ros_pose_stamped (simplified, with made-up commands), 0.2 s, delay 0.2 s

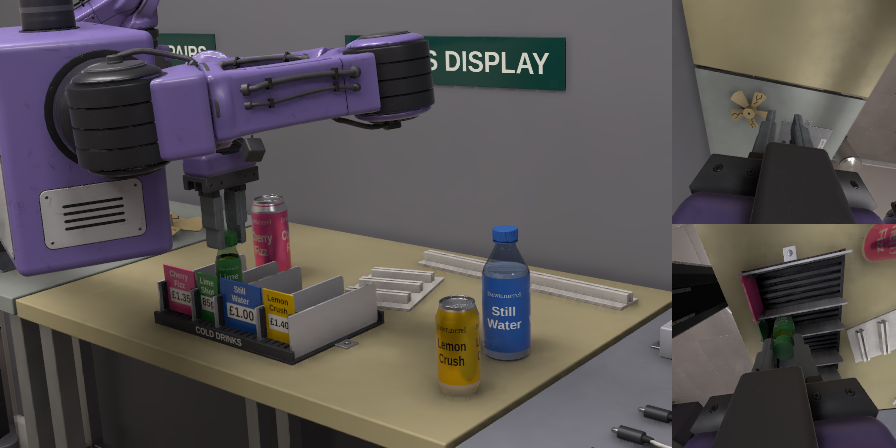R 265 72 130, -1 0 -100, 92 39 -1, 28. L 276 491 243, 1 1 -100, -92 -39 -1, 24. Base. Camera -150 -1230 494, 39 88 -25, 91 -42 -6
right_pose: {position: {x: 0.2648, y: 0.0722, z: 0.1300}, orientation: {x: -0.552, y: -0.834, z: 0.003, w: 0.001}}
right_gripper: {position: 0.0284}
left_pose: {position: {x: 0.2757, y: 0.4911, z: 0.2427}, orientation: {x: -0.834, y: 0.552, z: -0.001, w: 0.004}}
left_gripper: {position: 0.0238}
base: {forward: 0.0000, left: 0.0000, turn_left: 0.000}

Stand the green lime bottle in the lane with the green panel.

right_pose: {position: {x: 0.2649, y: 0.0725, z: 0.1118}, orientation: {x: -0.552, y: -0.834, z: 0.002, w: 0.001}}
right_gripper: {position: 0.0225}
left_pose: {position: {x: 0.2755, y: 0.4911, z: 0.2427}, orientation: {x: -0.834, y: 0.552, z: -0.001, w: 0.004}}
